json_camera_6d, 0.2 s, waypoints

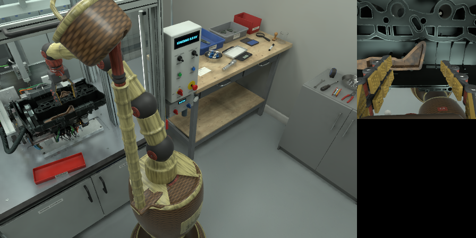R -616 -118 1418, -2 74 67, 74 -44 51, 82. Base. Camera 1973, 2 -74 -67
{"arm": {"position": [-0.616, -0.118, 1.418], "rotation": [-0.676, -0.504, 0.537, 0.736, -0.443, 0.512], "gripper": 0.082}, "base": [0.000, 0.000, 0.000]}

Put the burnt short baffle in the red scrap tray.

{"arm": {"position": [-0.667, -0.181, 1.494], "rotation": [-0.683, -0.496, 0.537, 0.731, -0.448, 0.515], "gripper": 0.082}, "base": [0.000, 0.000, 0.000]}
